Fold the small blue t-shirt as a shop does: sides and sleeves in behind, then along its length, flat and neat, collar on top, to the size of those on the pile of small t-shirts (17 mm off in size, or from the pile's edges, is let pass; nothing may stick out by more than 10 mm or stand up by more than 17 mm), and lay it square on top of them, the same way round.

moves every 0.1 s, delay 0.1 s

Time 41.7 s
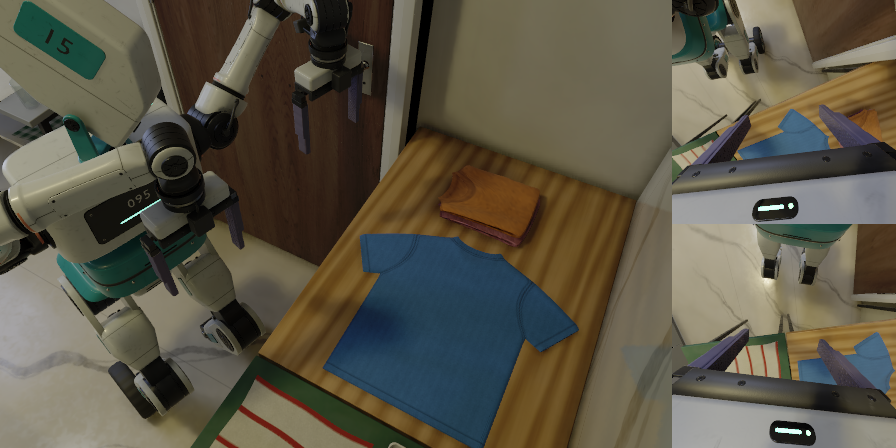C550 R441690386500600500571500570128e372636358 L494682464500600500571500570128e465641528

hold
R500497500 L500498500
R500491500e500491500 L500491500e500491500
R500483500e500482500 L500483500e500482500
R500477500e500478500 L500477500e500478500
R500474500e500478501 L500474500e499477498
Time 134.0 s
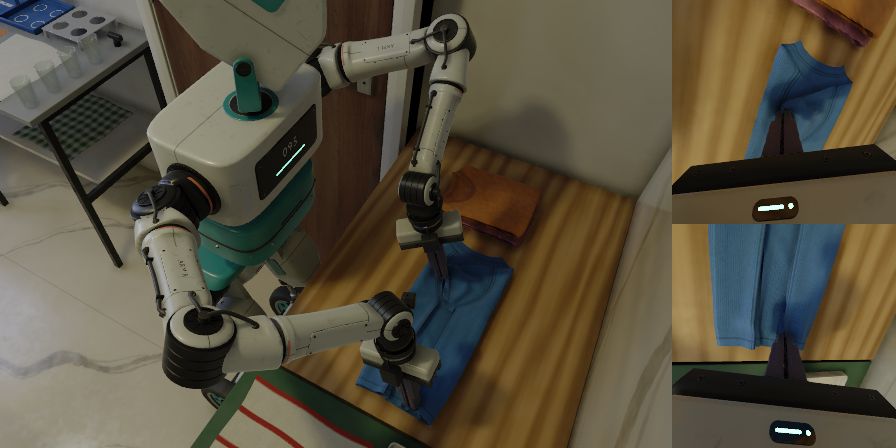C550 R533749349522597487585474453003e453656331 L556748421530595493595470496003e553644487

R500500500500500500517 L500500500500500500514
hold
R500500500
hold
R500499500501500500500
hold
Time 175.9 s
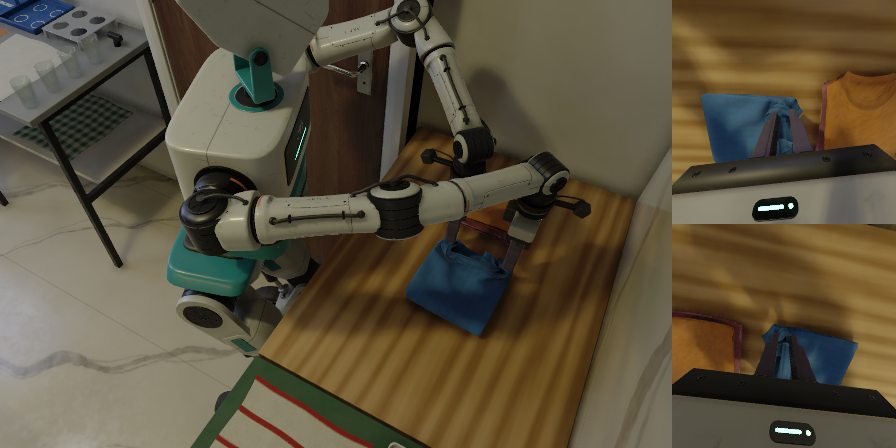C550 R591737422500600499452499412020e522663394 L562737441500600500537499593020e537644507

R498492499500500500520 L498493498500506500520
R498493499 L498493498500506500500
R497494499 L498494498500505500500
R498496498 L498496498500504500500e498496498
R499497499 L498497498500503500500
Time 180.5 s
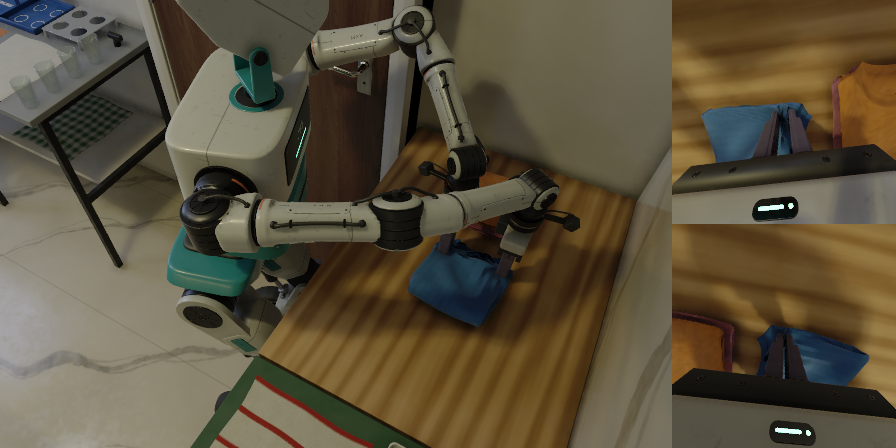C550 R589747422499600500453500412004e522667392 L560747440499600500549500587015e539649505

hold
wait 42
R500497500 L500497500
R499493499 L499494499
R499489498 L499490498
R499487497 L498487497
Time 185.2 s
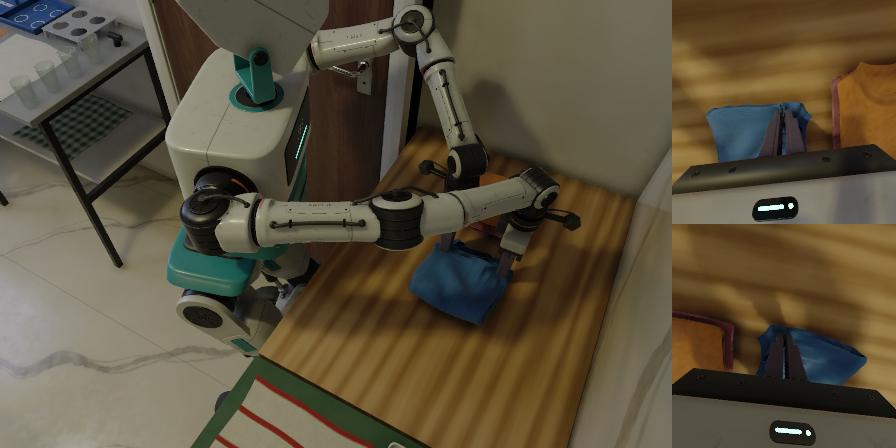C550 R589746422500600500453500412004e522666391 L560746440499600500549500587007e538648505

R497484497 L498484496500500499500
R497480496 L497481495
R496477494 L496479493e494488496
R495477492 L495478491
R495477491 L494478490
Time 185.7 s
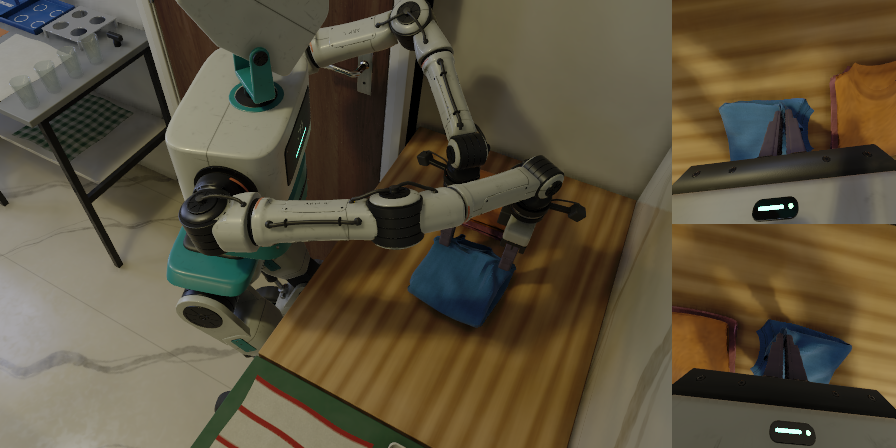C550 R588736420500600500453500412004e520660388 L558737437500600500549500587007e536643504

R495477491e493482490 L494479490
R494478490 L494480490
R493478489 L493480489
R493479489 L493481488
R493480488500501500500 L493481487
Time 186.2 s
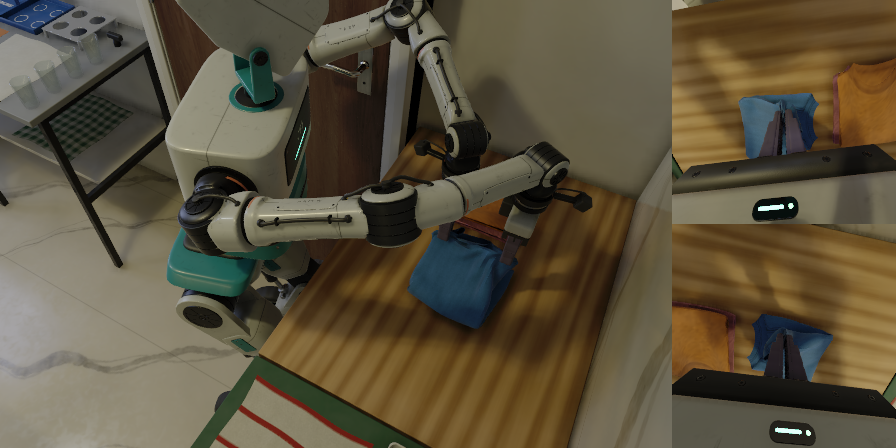C550 R584724414500600500453500412004e517651381 L555725432500600500549500587007e534638501

R493481487 L493482487
R492482487 L492484487e492492489
R492483487 L492484487
R492483486 L492485486
R492484487 L492486486
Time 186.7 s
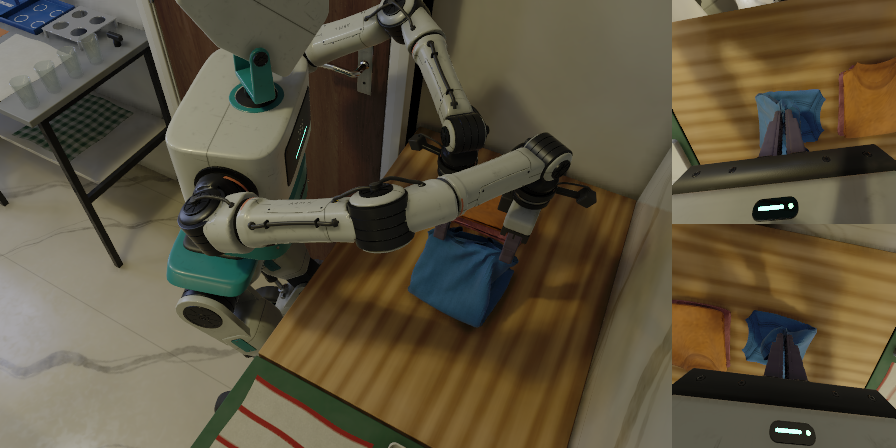C550 R580713407500600500452500412004e513644374 L551715425500600500549500587007e530635495

R492486487 L492487486500499500500
R492488486 L492488486
R492488486 L492490487
R493490487 L493492487
R493492489 L493493489
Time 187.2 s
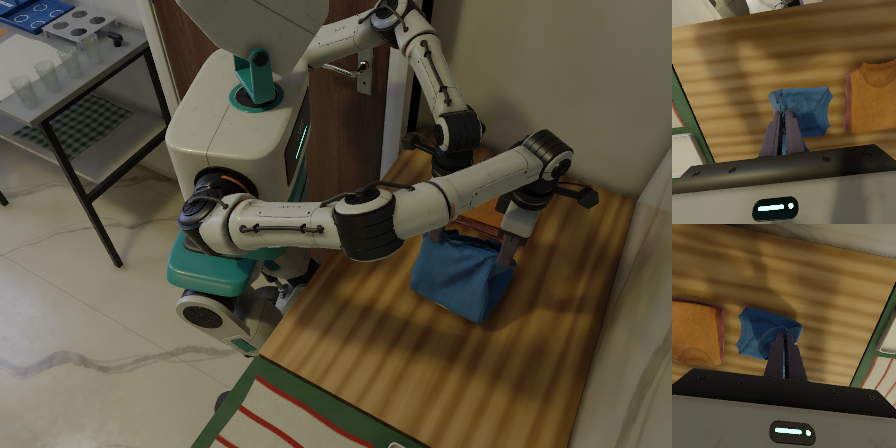C550 R576705400500600500452500412004e508640367 L546708417500600500549500587007e527633489

R494494491 L494495490
R495496493 L496497492
R497498494 L497498494
R498498496 L498499496
R499499498 L499499498
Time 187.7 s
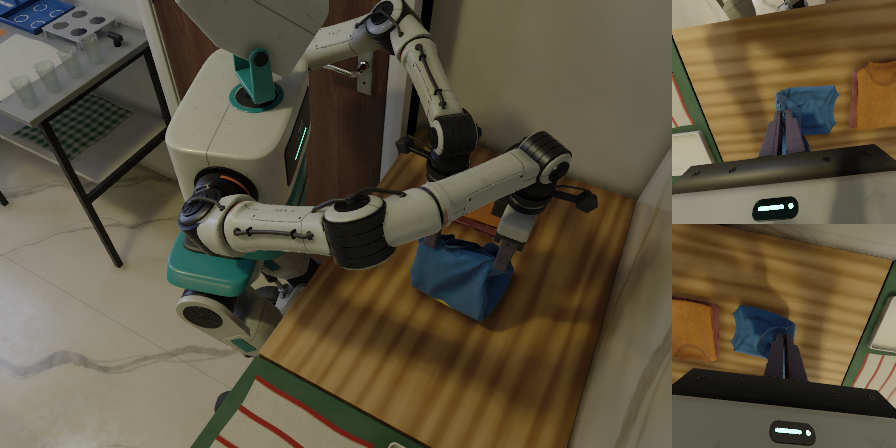C550 R573702395500600500452500412004e505638363 L543706412500600500549500587007e525634484

hold
hold
hold
R500502500 L500502500e498497500
R500504499 L499504500
R499506498 L499506499
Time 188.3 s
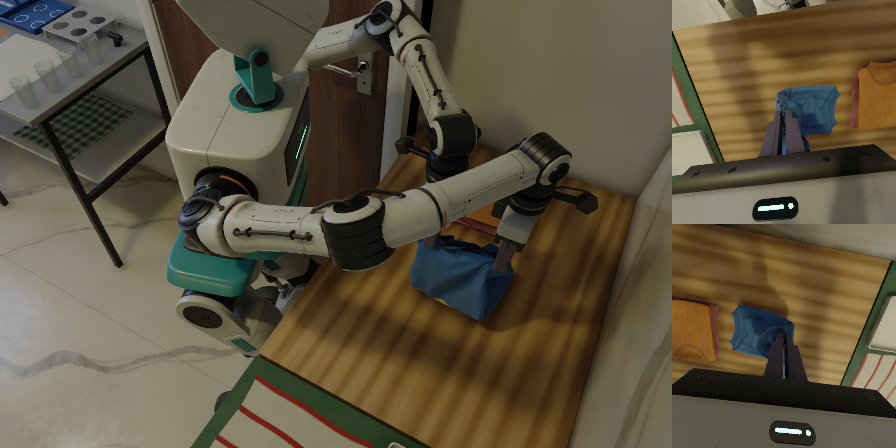C550 R573703394500600500452500412004e505638363 L543706411500600500548500587007e524633484

R499508498 L499507499
R500510499 L499509499
R499511499 L500511499
R500513499 L500512500
R500514499 L500513500500501500500
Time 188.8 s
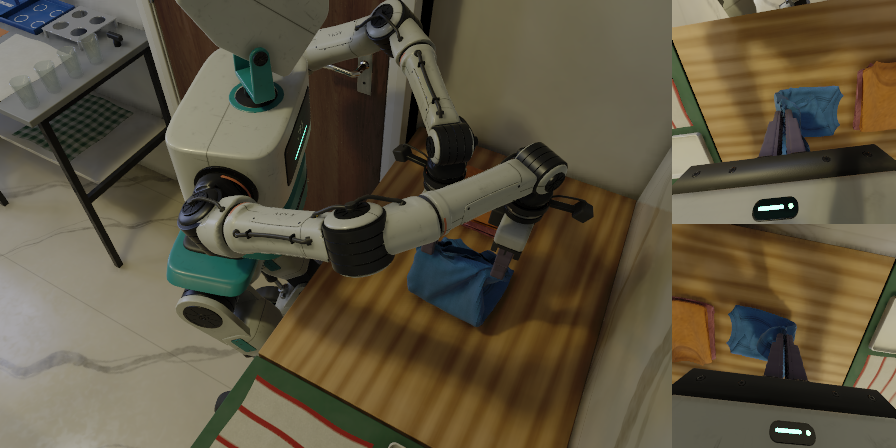C550 R572707394500600500452500412004e505640361 L543709411500600500549500587007e525635483

R500514500 L500513500
R501514500 L500513501
R501514501500499500500 L501513502
R502514502 L502513502
R502514503 L502512503
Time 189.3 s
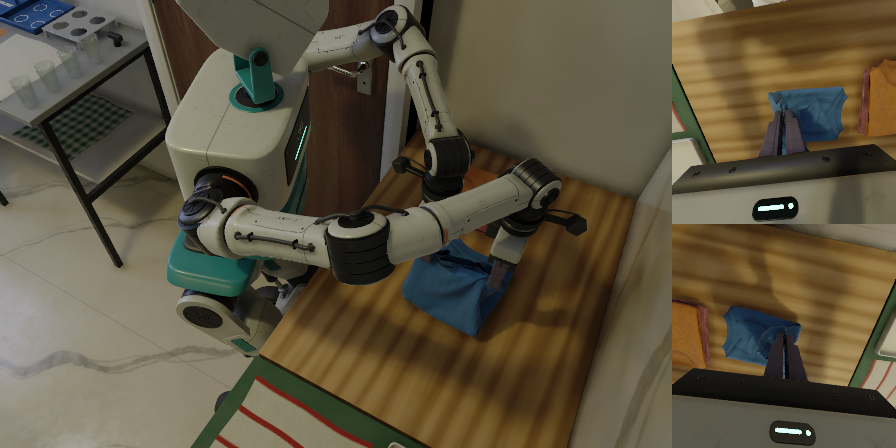C550 R572714393500600500452500412004e506643360 L543717411500600500549500587007e527638484

R502514504 L502513504e502501503
R503513505 L503513505
R504513506 L503512505
R504514507 L504513506
R504514507500500499500 L504513507
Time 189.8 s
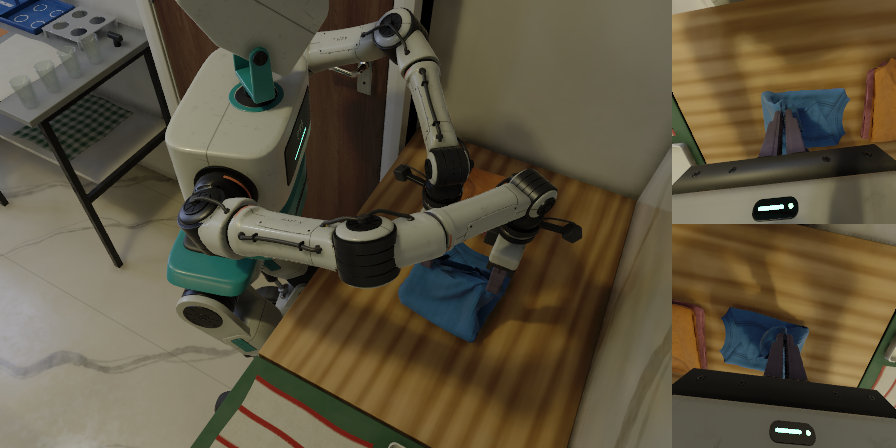C550 R574723396500600500453500412004e508647361 L544724414500600500549500587007e529640485

R505514508 L504513508
R505514509 L505513509
R506514510 L506513509
R506514511 L506513510
R507514511 L506513511e503502507
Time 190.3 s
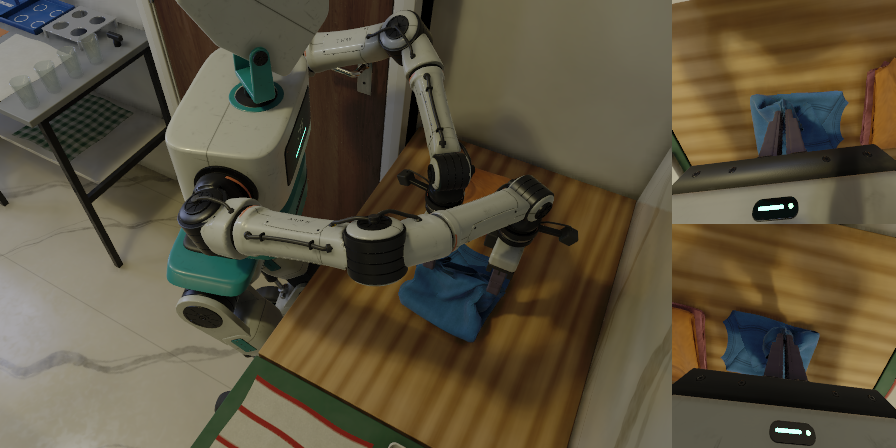C550 R577731401500600500453500412004e512651365 L547732418500600500549500587007e531643488

R508515512e508506515 L507513512
R508515513e508507515 L508513513
R508514514 L508514514
R508515514 L508513514
R508513513 L507512513
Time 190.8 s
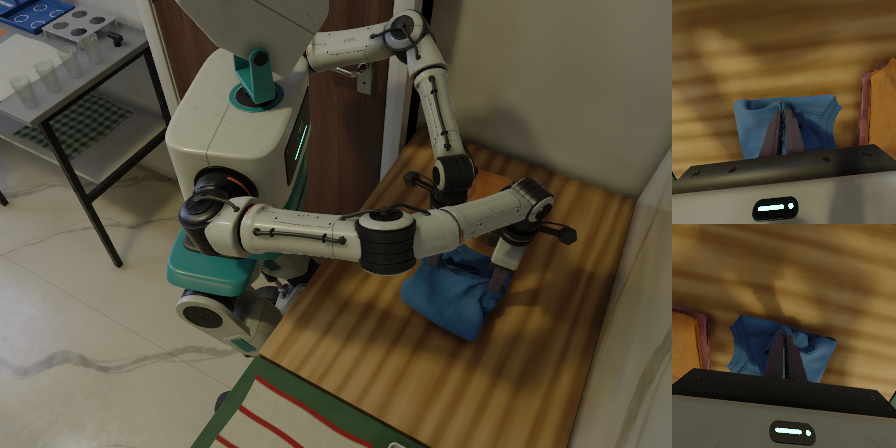C550 R581739407500600500453500412004e516656373 L551739425500600500549500587007e534645493

R507511512 L507510512
R506509510 L505508509
R504507508 L504506507
R503504505 L503505505
R502502503 L502503503
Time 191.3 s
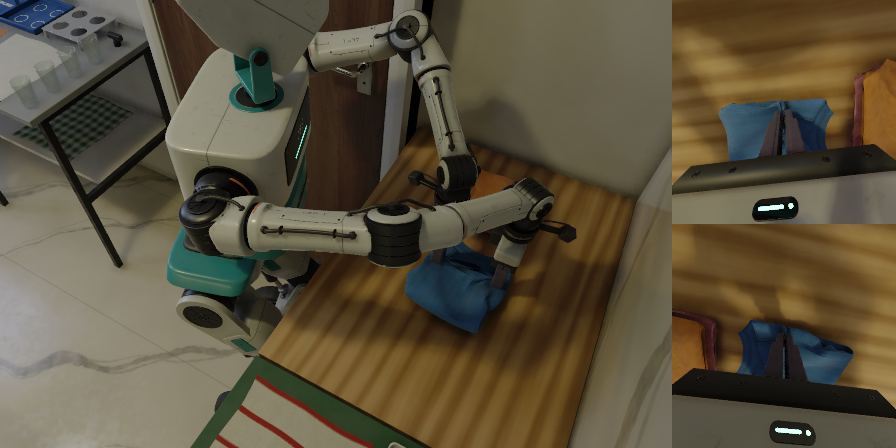C550 R584745413500600500453500412004e519661380 L554745431500600500549500587007e536647497

R501501501
hold
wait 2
R500500500500500500514 L500500501500500500513
R501500501 L501500502
R501500502
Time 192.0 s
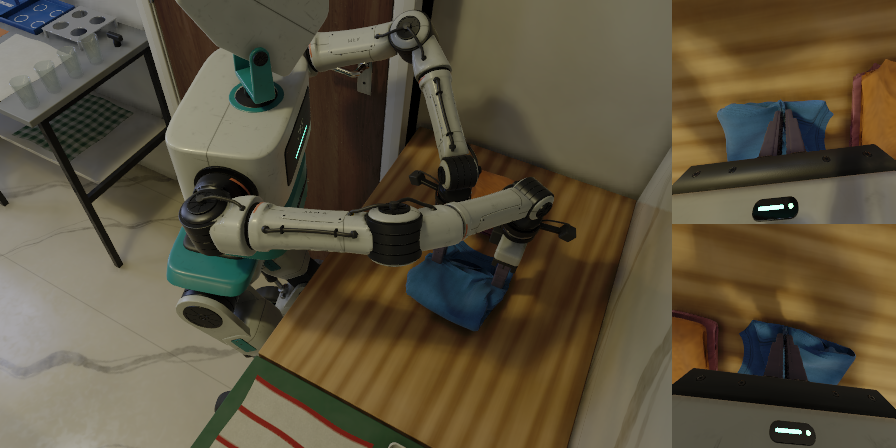C550 R585745414500600500453500412004e520661381 L555745431500600500549500587007e537647498

R501500502 L501500502
R501500502 L501500502
R501500502500501501500
R501498501 L501498501
R501495501 L500495501
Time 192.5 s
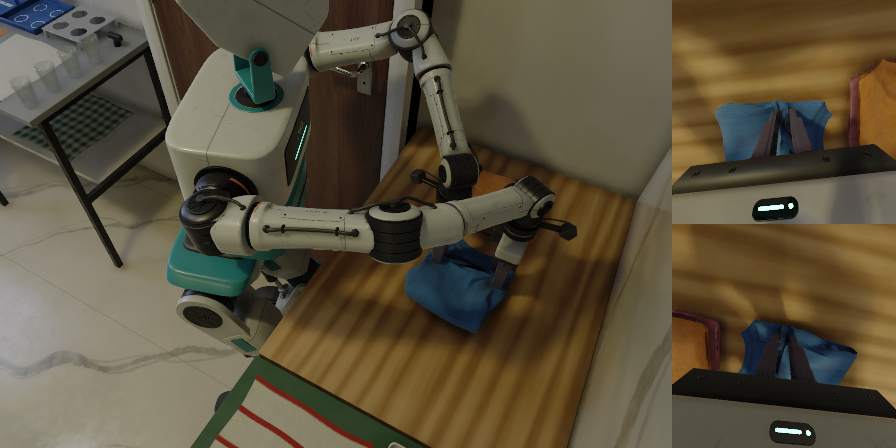C550 R585745415500600500452500412018e520662382 L555745432500600500549500587020e537647498

R501491500 L500491501
R500489500 L500490501
R500489500 L499489500
R501489500 L499489500e497492502
R502489500 L499489502e497491503
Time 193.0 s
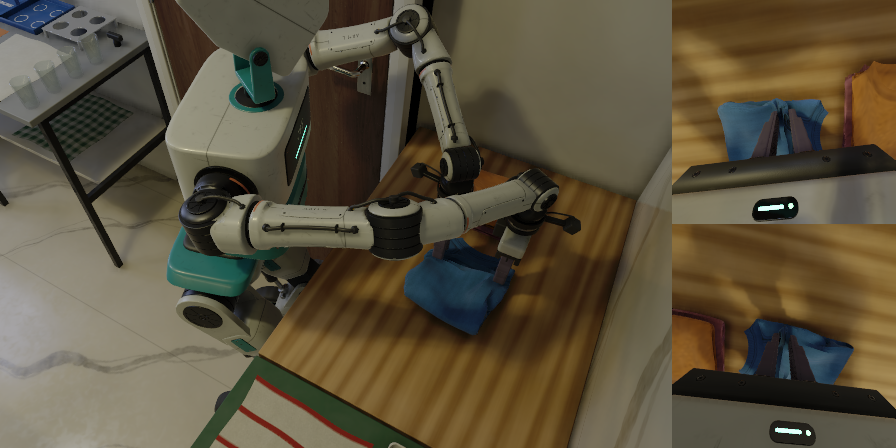C550 R586741416499600500452500412018e520660383 L555741433500600500549500587020e536645500

R501489501 L499490502e497493503
R501490501 L499490501
R501491500 L498490501
R501492500 L498491502
R502492500500500500512 L498492502500499500510
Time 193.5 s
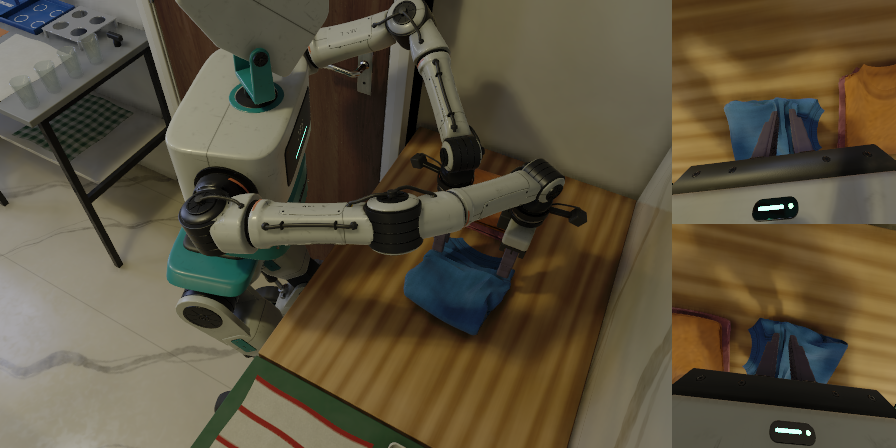C550 R586735416499600500452500412018e519658384 L555735434500600500549500587020e535641501

R502493499 L497493502
R502494499 L496494502
R502496499 L497495501
R501497500
L500499500
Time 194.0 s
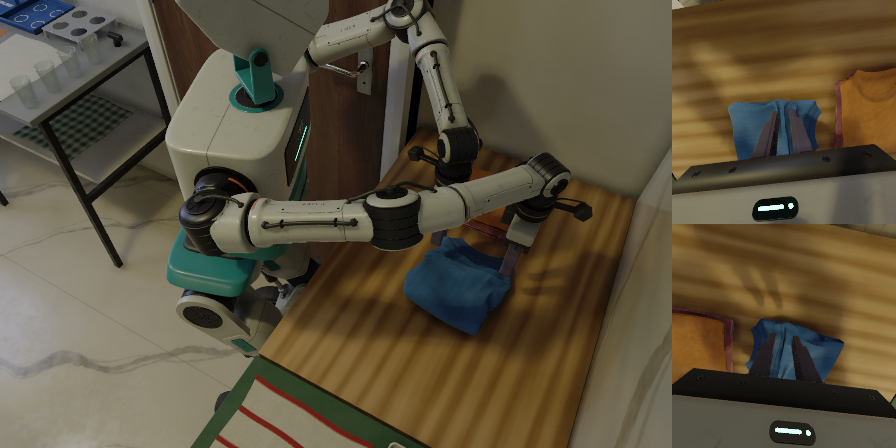C550 R587731415499600500452500412030e519657385 L553731435500600500549500587020e534639503

hold
hold
hold
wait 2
R500501500500500500497 L501501501
R501502501 L502502502
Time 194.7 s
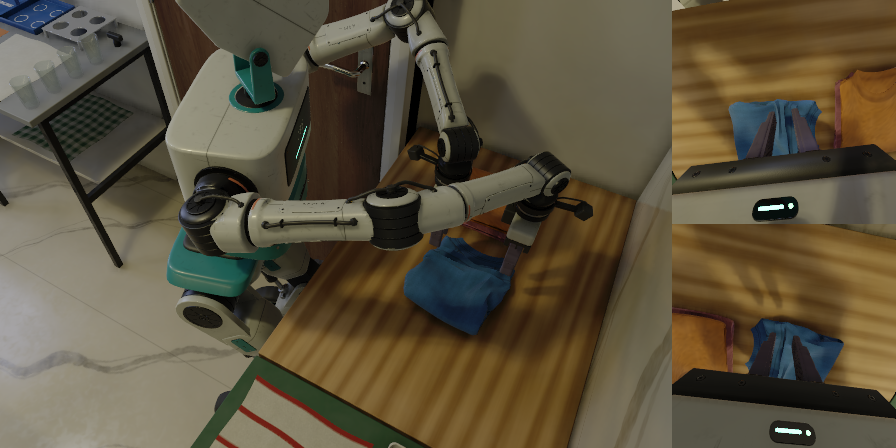C550 R587731415499600500452500412030e519657385 L553731435500600500549500587030e534639503

R501503503 L504503502
R501504504 L506504503
R502506503 L506506503
R502508503500499499500 L506508503
R501509504 L506509503
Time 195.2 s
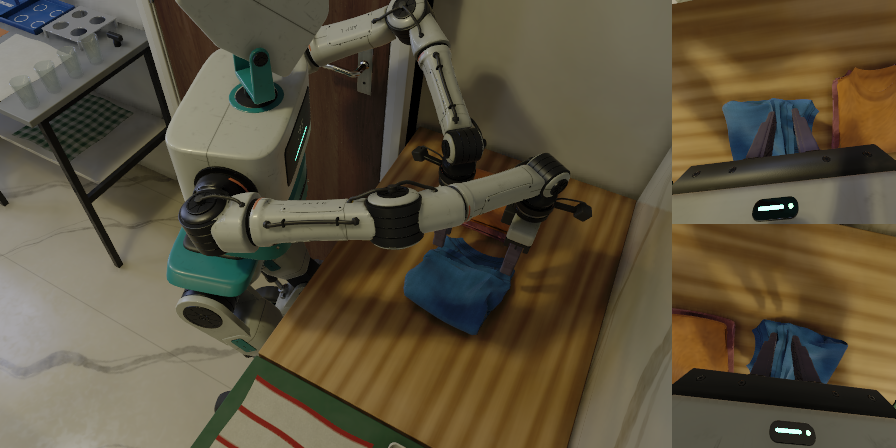C550 R588733417500600500452500412027e520658386 L556733436500600500549500587030e535640504

R501509503 L505509503500501500500
R501509503 L504510503
R501510503 L504511502e502504499
R501512502 L504512502e502504498
R501513502 L503513501e502506499
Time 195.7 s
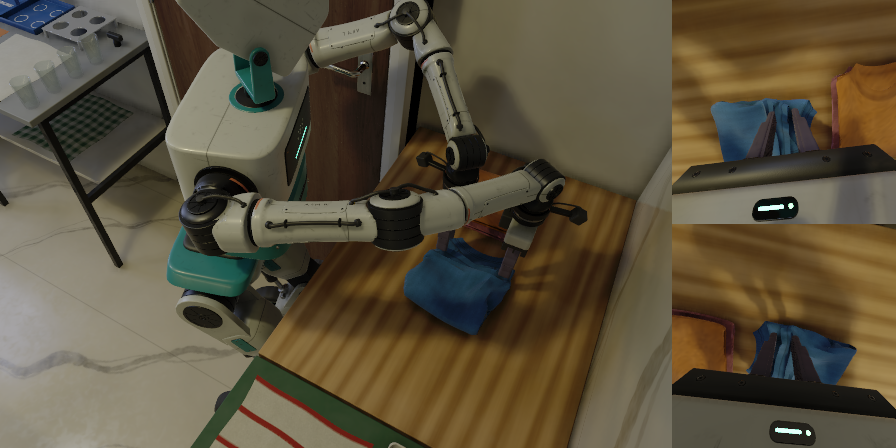C550 R589739419500600500453500412027e521661388 L558739438500600500549500587030e536644504

R501514502501500500500 L502514501e502507499
R501514501 L502514501e502507499
R500514500 L502514500e502507499
R500513501 L501513500e502506498
R500510501 L500510500
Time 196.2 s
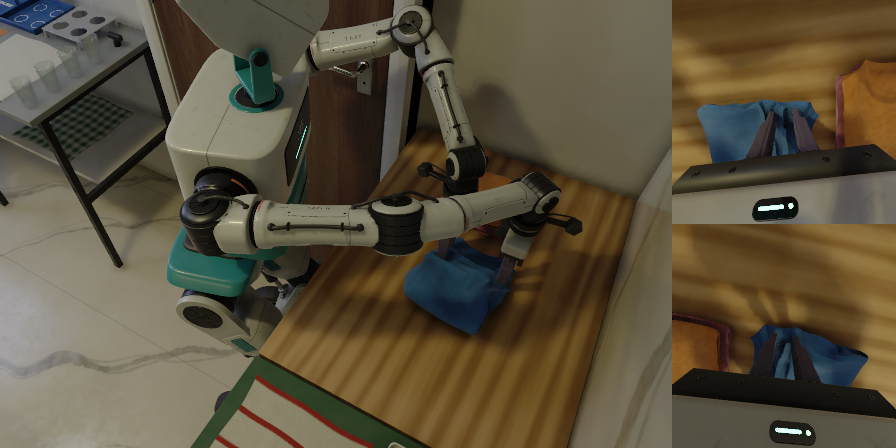C550 R589746419500600501453501412027e521665388 L559747438500600500549500587030e538648503

R500507500 L500507500
R500504500 L499505501
hold
hold
hold
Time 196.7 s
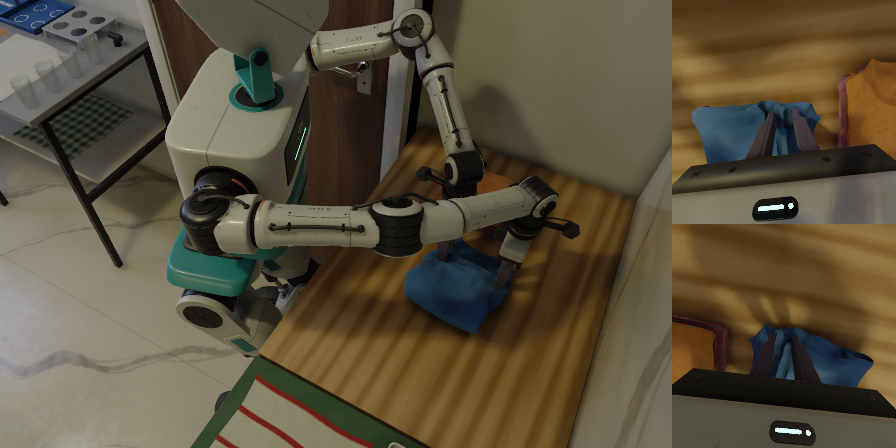C550 R589749419500600501453501412027e522667389 L559749438500600500549500587030e538649502

R500500499499500500495 L499501499500500501494
R499500498499500500490 L499501497500499501490
R499501497 L498501497
R499501496500501500490 L498500497500500500490
R499500497 L498500497500501500490
R499500498500500500491 L499501497500500500490
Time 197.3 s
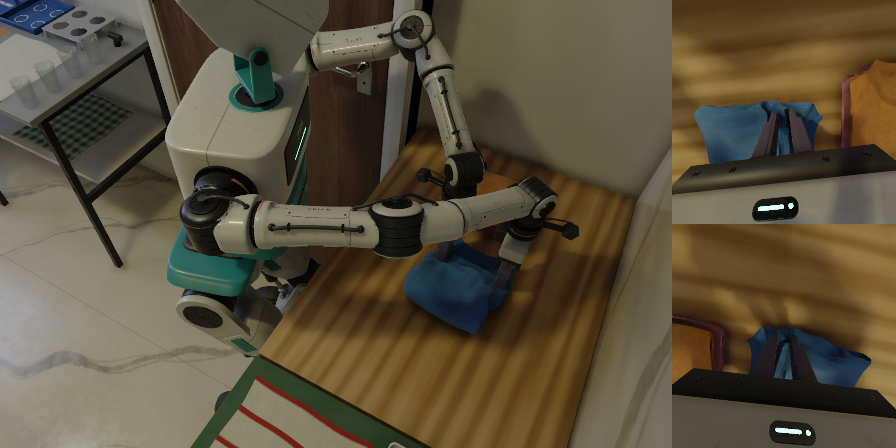C550 R588749418500600500452500412017e521666388 L559749437499600500549501587020e538649502

R498500497500500500491 L499501497500500500494
R498500497500500500495 L499501497500500500495
L499501498
hold
R500501500
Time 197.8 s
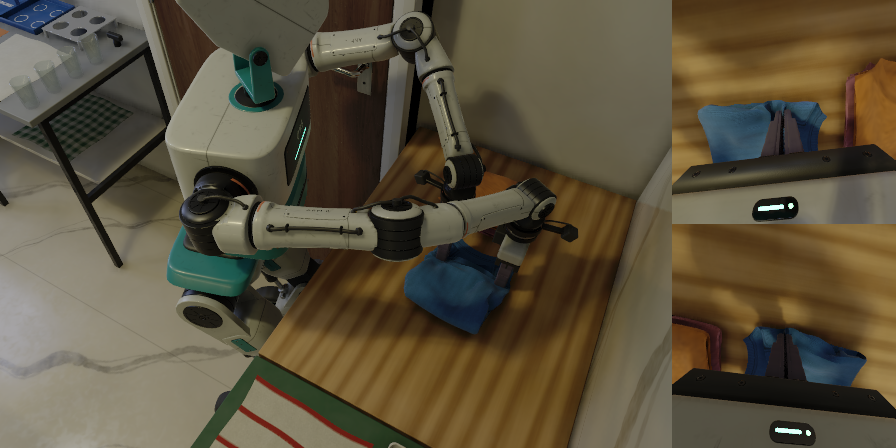C550 R588749417500600499452500412002e521666386 L558749436499600500549501587004e538650501

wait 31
R500499500 L500499500
R501498500 L501497501
R501496501 L501495502500501500500
R501494502 L501494502
R501492502500501500500 L501492502
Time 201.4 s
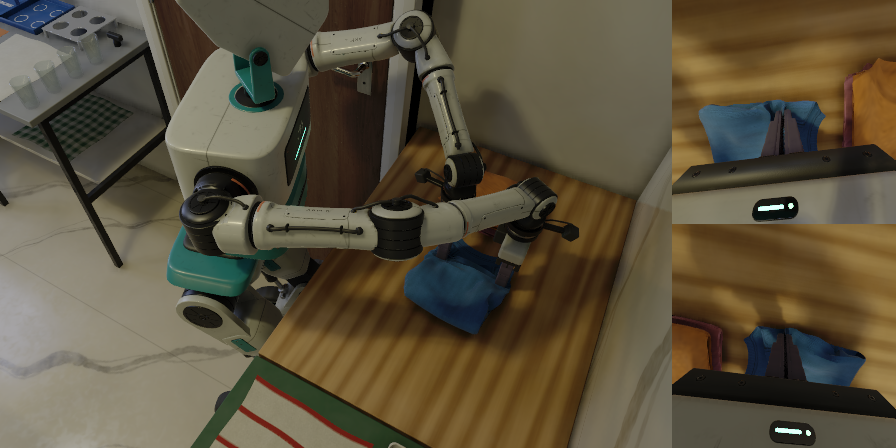C550 R588748417500600500452500412002e521665386 L558748436499600500549501587004e538649501

R501490501 L501491503500501500500
R501488501500501500500 L501489503
R501487501 L500487502501501500500
R501486500500501500500 L500485502e496490501
R500485499 L499484501500501500500e496489502
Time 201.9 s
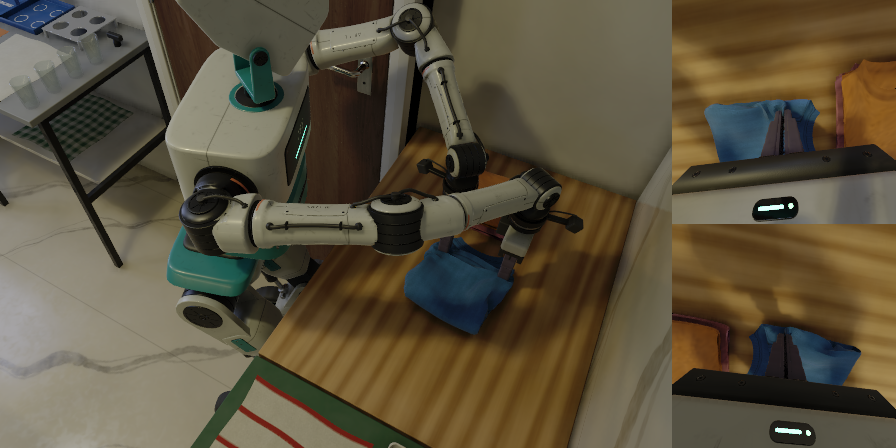C550 R588743418500600500451500413002e521663387 L559743437500600500550500586004e537646503

R499484498500502500500 L499484500500502500500e496490502
R498483497 L498484499e497492501
R497483496501501501500 L498483498500501500500
R497483496501501501500 L497483497500501500500
R497483496500501500500 L496483496500502500500
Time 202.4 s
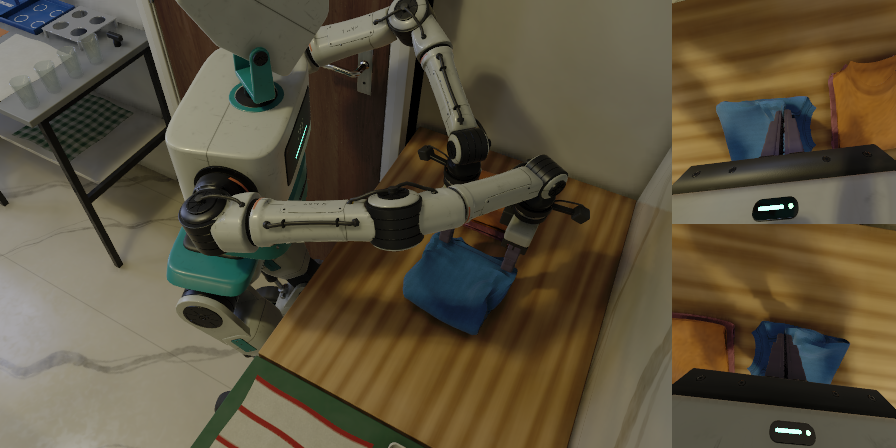C550 R588733416500600500449500414002e520658385 L558733437500600500553500585004e535641504

R496483495499502500500 L496482496
R496482493 L495482496501501500500
R495483493500501500500 L495483495501501500500
R495483493 L495483493500501500500
R495482493500501500500 L494483493500501500500e494491496
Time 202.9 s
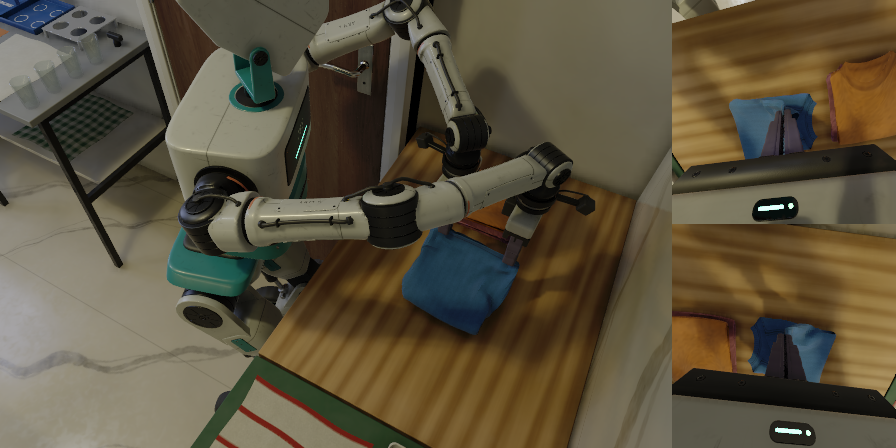C550 R586724413500600500447500415002e518652382 L555723435500600501555499584004e533637504

R494482492500501501500 L494482493500501500500e493490495
R493483491500501501500 L494482493500501500500
R494483491500501500500 L493483492500502500500
R494483490500501500500 L493483492
R493483490500501500500 L493483491
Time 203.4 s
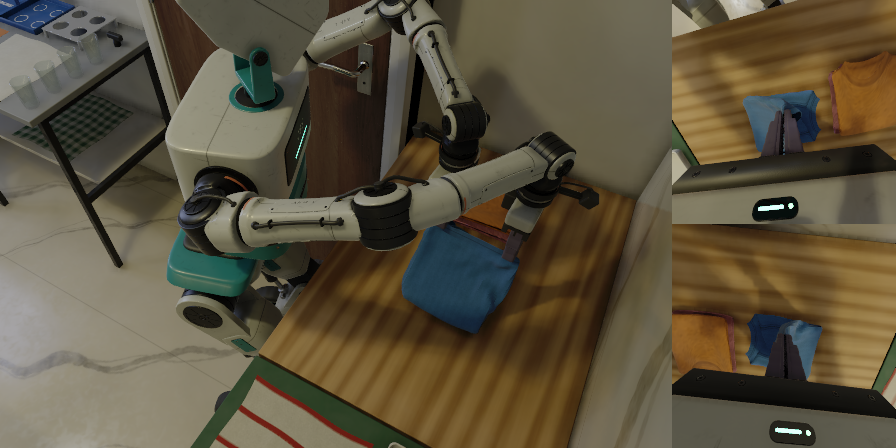C550 R583715409500600500445500416002e515646377 L552715431500600500557500582004e530633501

R493483490500501500500e492488492 L493484491500501501500
R493484491500501501500e492488495 L492484490
R493484490500501501500e492491493 L493484491500501500500
R493484490500501500500 L492484490
R493484490500501500500 L492485490
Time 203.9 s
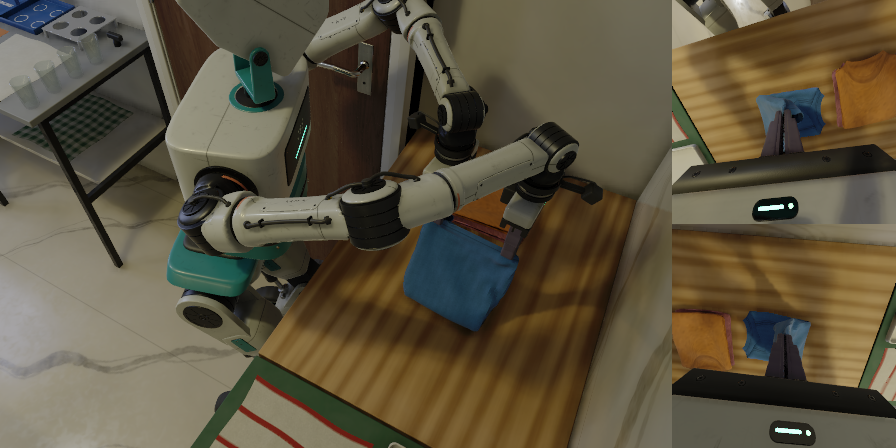C550 R578705404499600500444500417002e510640372 L548704426500600500558500581004e528630497

R493485489 L493485490
R493486490 L493486491500501500500e492494491
R493487491 L493487491
R493488491500501500500 L493489492
R495490492 L495490493
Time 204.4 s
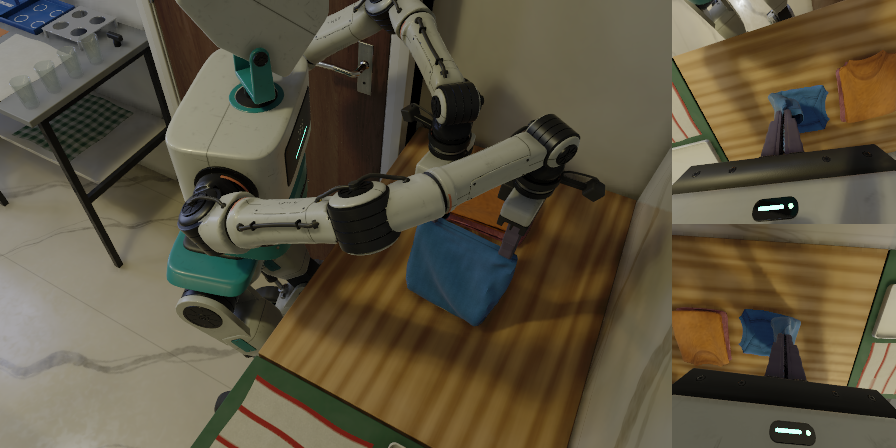C550 R574696398500600500443500418002e506637368 L544696420500600500559500581004e524627492

R496492494 L495492493
R496493495 L496493494
R496494495 L497494496
R498496496 L497496497
R499497498 L498497497
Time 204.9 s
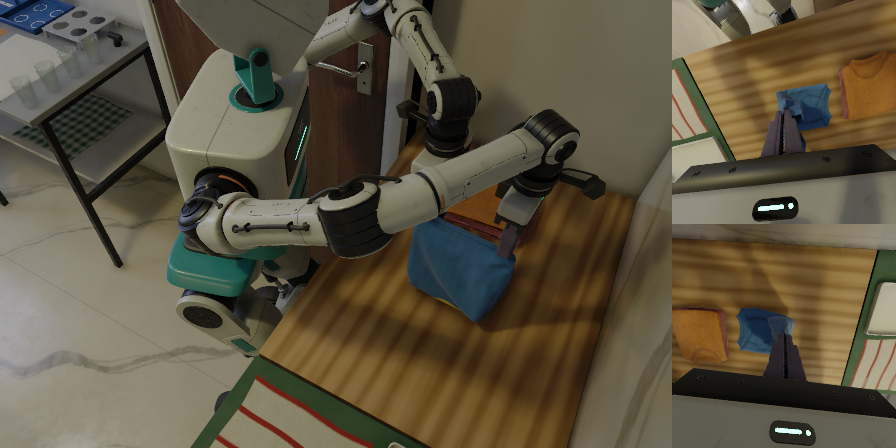C550 R572692395500600500442500418002e504634365 L541692417500600500559500581004e522627489

R499498499
hold
hold
hold
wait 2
R500502499 L499501499
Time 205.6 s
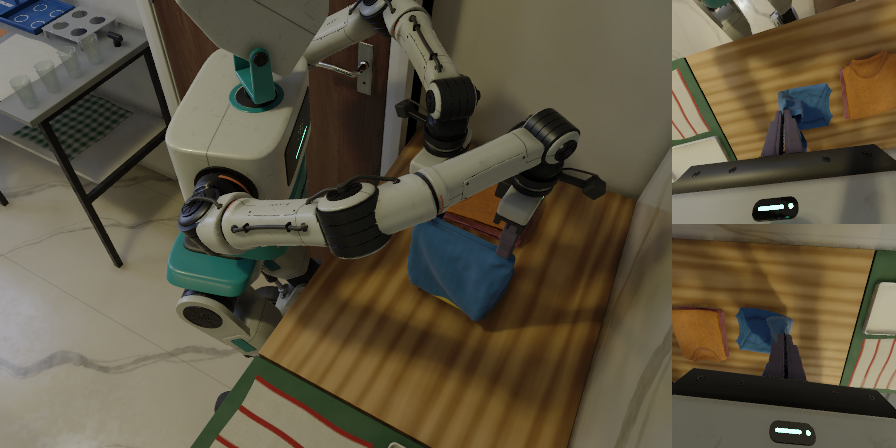C550 R571691394500600500442500418002e503634365 L541691416500600500559500581004e521627488

R499503498 L498503498
R498505497 L498505497
R497506496 L497506497
R497507495 L497507496
R496508495 L497508496
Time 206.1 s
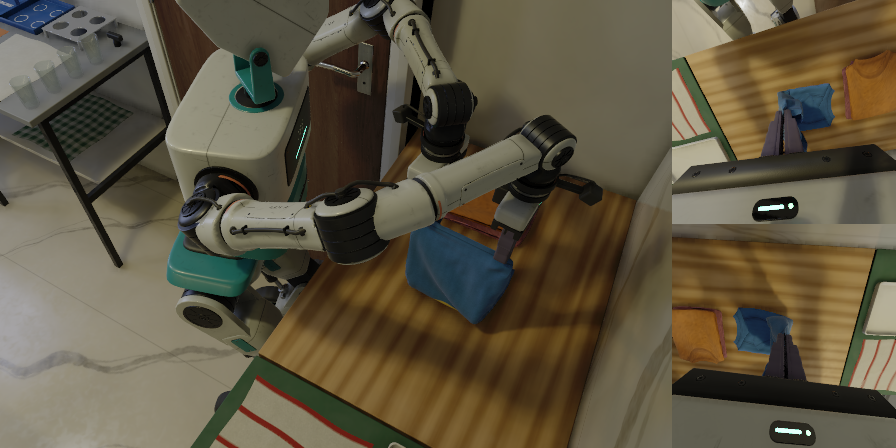C550 R570693392500600500442500418002e502635363 L540693415500600500559500581004e521627488

R497510496 L497510496
R498510496 L497511496
R498510497 L497510497e499500498
R498511498 L498510498
R499511499 L499510499
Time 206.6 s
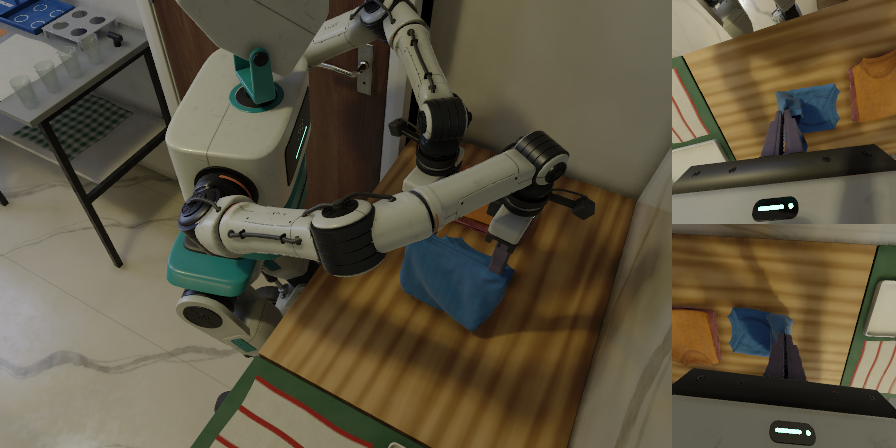C550 R569699390500600500442500418002e501636359 L538699413500600500559500581004e522629486

R500510500 L500511500
R501510501 L501510502
R502511502 L502511503
R503512503499500499500 L503512503
R503512504 L503512504
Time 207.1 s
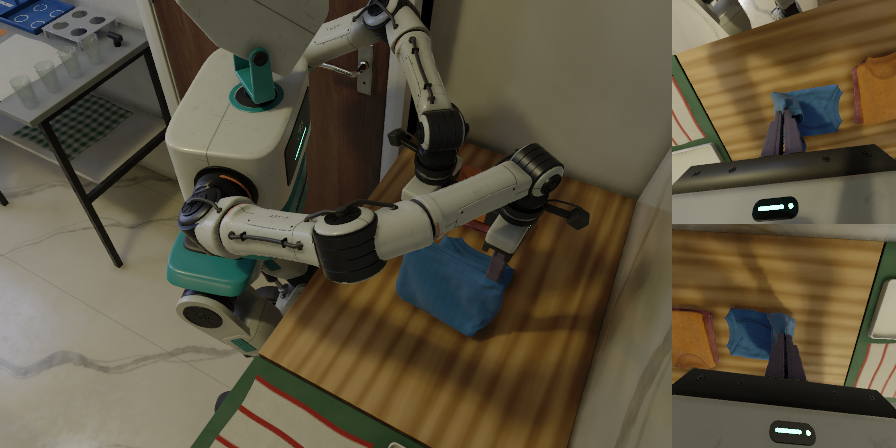C550 R569705391500600500442500418002e502638358 L539705413500600500559500581004e523630486

R504512506 L503511506
R505513507 L504512506
R505514507 L506513507e504502506
R506514508 L506514508e504502507
R507514509 L507514510e505503508
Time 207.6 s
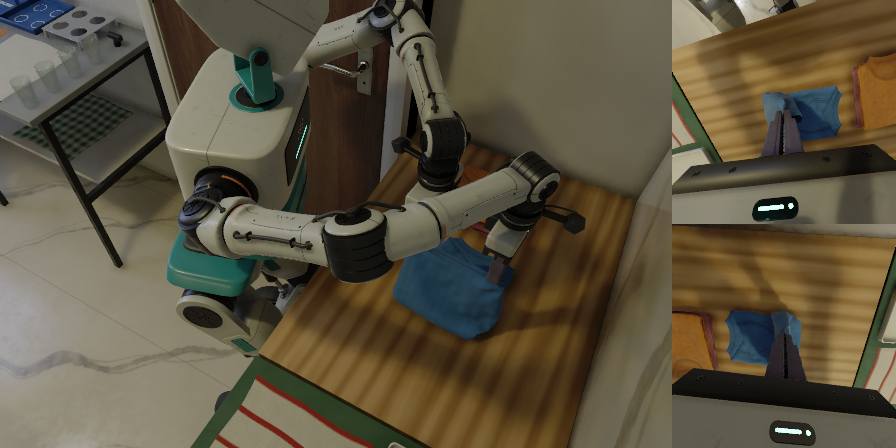C550 R572712394500600500442500418002e505641360 L541712417500600500559500581004e526632489

R508515510 L508515511e506504509
R508515511 L508515511e506505509
R508514511 L507515511e506505509
R508512510 L508513510e505504508
R506511509 L506510509
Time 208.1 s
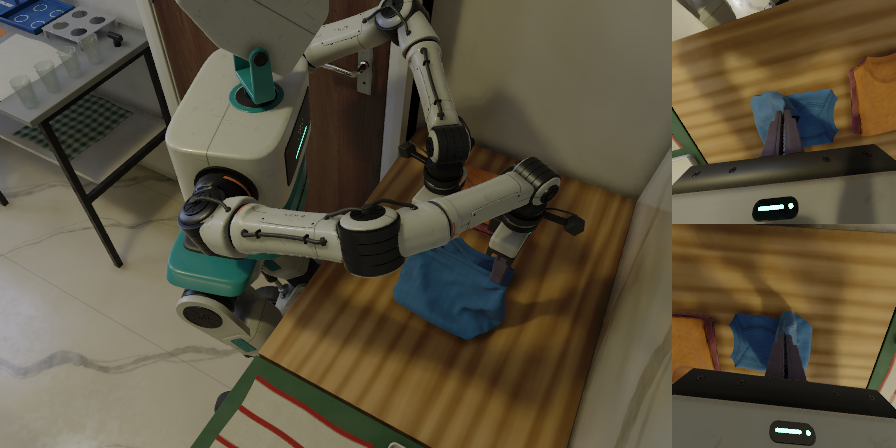C550 R576720400500600499442500418002e509645365 L545720423500600500559500581004e529635493

R505509507 L505508506
R504505505 L504506505
R502503503
L500501501
hold
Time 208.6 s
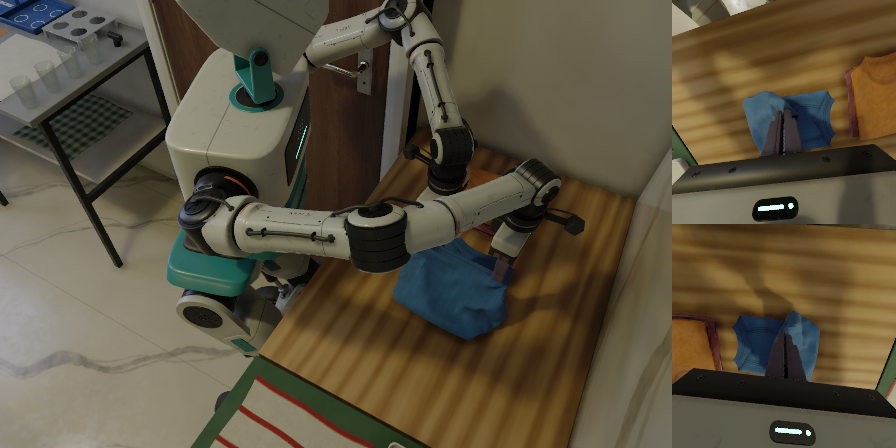C550 R578724403500600499442500418002e512648368 L547723425500600500559500581004e531636496

hold
R501499501 L501499501
R502498502 L502498502
R503497505 L503497504
R504496506 L504496506
R504496507 L505496507
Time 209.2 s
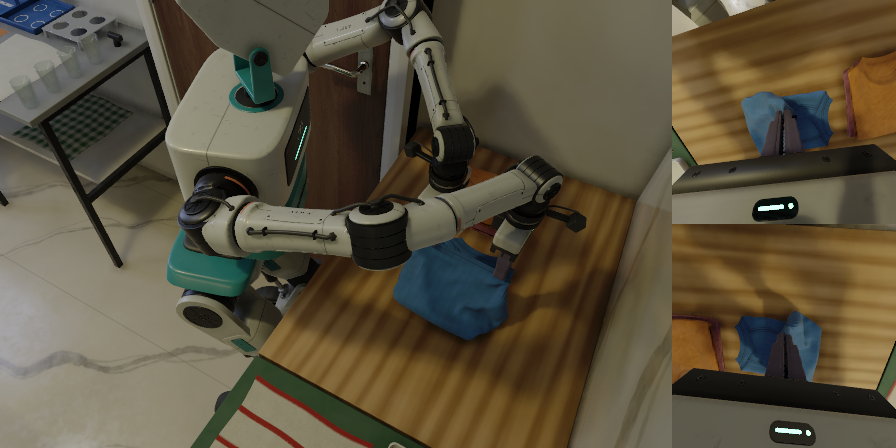C550 R579723404500600500442500418002e513648369 L548723427500600500559500581004e531636497

R505496508 L505496508
R506497508 L506497508
R506497508501501501500 L506497508
R506498508 L506498508
R506498508500500500500 L506498508
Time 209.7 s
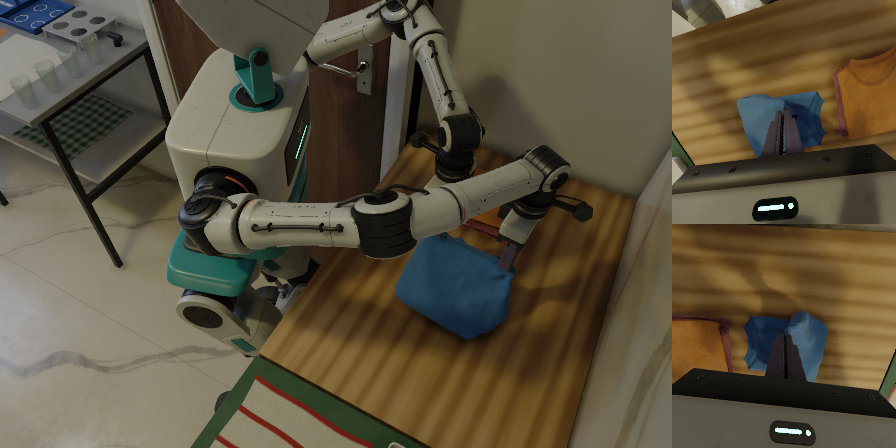C550 R582721409499600500442500419002e515649375 L551721431500600500559500581004e532635501

R506498508 L506499509
R506499509 L506500509
R506500509 L506500509e500498507
R506500509 L506500508e500499507
R506500508 L506500507499500500500e500499507
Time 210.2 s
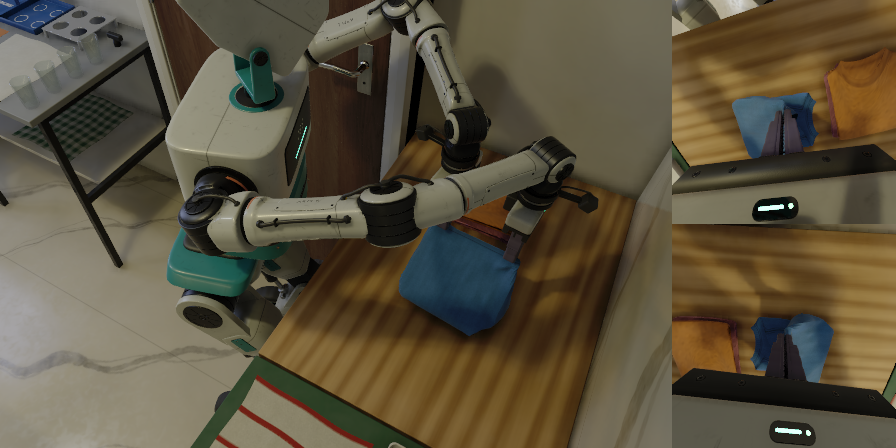C550 R586720413499600500442500419002e517650382 L555720436500600500559500581004e533635505

R505501507 L505501507
R504501506 L504500506
R503500503 L503501504
R502500501
hold
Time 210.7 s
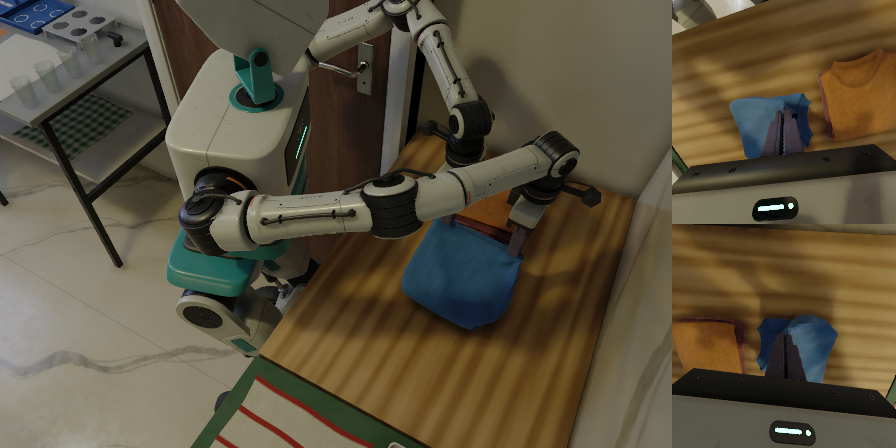C550 R588720416500600500442500419002e519653387 L557721439500600499559501581004e533635508

hold
R500500500
hold
R500499499 L500498500
R499497498 L499496499
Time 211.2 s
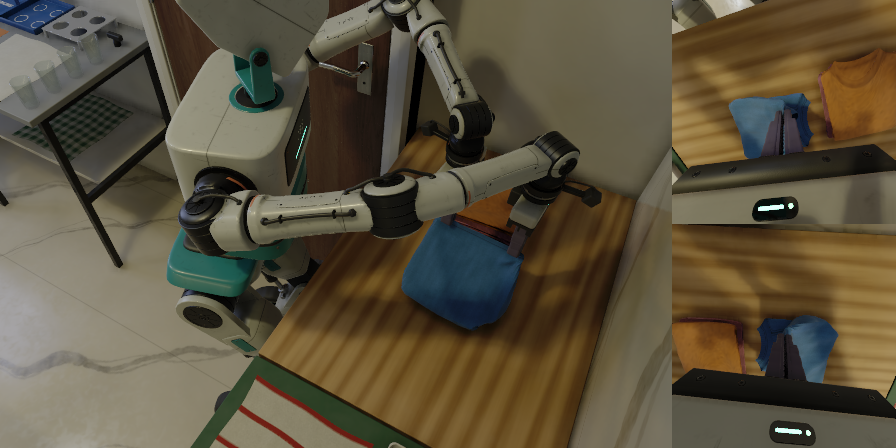C550 R588720416500600500442500419002e519653387 L557721439500600499559501581004e533635508

R497494497 L498493497
R496491496 L496491495
R495488494501500500500 L495488493
R494486492501500499500 L494486492
R493485490502500499500 L492485490500500501500
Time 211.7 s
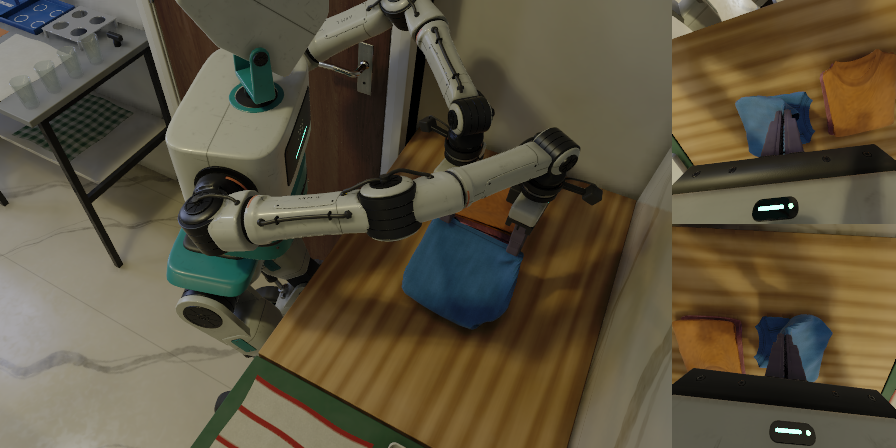C550 R586716414500600501442501419002e517650384 L555716436500600499559501581004e532634507

R492485488502500499500 L491485489
R491485487502500498500e488484479 L491485487499500501500
R490485487503500498500 L490485487
R490486487504500498500 L490486487499500501500
R490487486504500498500 L490487485499501501500e494494490
